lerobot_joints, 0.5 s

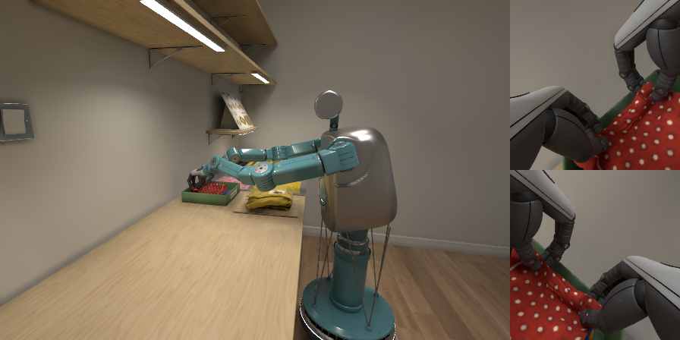R joints 87 11 -67 52 40 -41 39, 795 -58 841, 29 19 -94, 93 16 32, 10, tips 15 34 124, 21 60 125, 4 60 125. L joints 86 8 -62 50 35 -43 38, 795 44 840, 30 -19 -94, -93 15 -33, 4, tips 16 -39 123, 21 -58 124, 4 -58 125. Torso joints 169. Base. Camera 245 1210 1220, 20 -96 -22, -98 -20 1
{"right_j1.pos": 87.4, "right_j2.pos": 10.7, "right_j3.pos": -67.1, "right_j4.pos": 51.5, "right_j5.pos": 39.9, "right_j6.pos": -41.5, "right_j7.pos": 39.0, "right_grip.pos": 11, "right_thumb_x.pos": 15.1, "right_thumb_y.pos": 34.5, "right_thumb_z.pos": 124.3, "right_index_x.pos": 21.0, "right_index_y.pos": 59.8, "right_index_z.pos": 125.2, "right_middle_x.pos": 4.3, "right_middle_y.pos": 59.7, "right_middle_z.pos": 125.4, "left_j1.pos": 85.5, "left_j2.pos": 7.7, "left_j3.pos": -62.0, "left_j4.pos": 50.0, "left_j5.pos": 35.5, "left_j6.pos": -42.8, "left_j7.pos": 37.5, "left_grip.pos": 4, "left_thumb_x.pos": 16.1, "left_thumb_y.pos": -39.1, "left_thumb_z.pos": 123.1, "left_index_x.pos": 20.8, "left_index_y.pos": -57.6, "left_index_z.pos": 124.4, "left_middle_x.pos": 4.4, "left_middle_y.pos": -58.5, "left_middle_z.pos": 124.6, "t1.pos": 168.5, "forward.pos": 0.0, "left.pos": 0.0, "turn_left.pos": 0.0}

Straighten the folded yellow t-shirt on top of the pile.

{"right_j1.pos": 88.1, "right_j2.pos": 10.5, "right_j3.pos": -66.8, "right_j4.pos": 51.2, "right_j5.pos": 40.5, "right_j6.pos": -42.0, "right_j7.pos": 38.3, "right_grip.pos": 25, "right_thumb_x.pos": 15.1, "right_thumb_y.pos": 27.3, "right_thumb_z.pos": 124.5, "right_index_x.pos": 21.0, "right_index_y.pos": 66.3, "right_index_z.pos": 125.4, "right_middle_x.pos": 4.3, "right_middle_y.pos": 66.3, "right_middle_z.pos": 125.5, "left_j1.pos": 86.3, "left_j2.pos": 7.4, "left_j3.pos": -61.8, "left_j4.pos": 49.6, "left_j5.pos": 36.1, "left_j6.pos": -43.3, "left_j7.pos": 36.9, "left_grip.pos": 24, "left_thumb_x.pos": 15.1, "left_thumb_y.pos": -28.1, "left_thumb_z.pos": 124.1, "left_index_x.pos": 20.9, "left_index_y.pos": -65.9, "left_index_z.pos": 125.3, "left_middle_x.pos": 4.3, "left_middle_y.pos": -66.0, "left_middle_z.pos": 125.3, "t1.pos": 168.5, "forward.pos": 0.0, "left.pos": 0.0, "turn_left.pos": 0.0}
